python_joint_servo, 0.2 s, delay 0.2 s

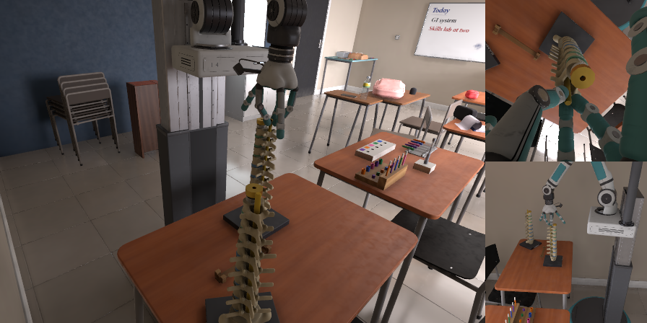R joints 6 19 128 -1 37 -85, 452 -45 345, -5 0 -100, 19 98 -1, 5, tips 0 -9 147, 99 -32 140, 7 10 147, -6 8 147, -99 -32 140. Torso joints 882. Base. Camera 985 -530 574, -72 54 -44, 58 81 5
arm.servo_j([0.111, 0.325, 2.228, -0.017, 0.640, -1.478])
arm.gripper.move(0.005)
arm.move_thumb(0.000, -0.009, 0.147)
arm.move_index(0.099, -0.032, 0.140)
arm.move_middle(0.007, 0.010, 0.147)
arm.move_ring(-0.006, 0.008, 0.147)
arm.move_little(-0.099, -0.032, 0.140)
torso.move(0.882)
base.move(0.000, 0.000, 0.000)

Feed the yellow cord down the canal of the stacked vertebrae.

arm.servo_j([0.111, 0.326, 2.229, -0.017, 0.638, -1.477])
arm.gripper.move(0.004)
arm.move_thumb(0.000, -0.010, 0.148)
arm.move_index(0.096, -0.032, 0.142)
arm.move_middle(0.007, 0.010, 0.148)
arm.move_ring(-0.006, 0.008, 0.148)
arm.move_little(-0.101, -0.033, 0.139)
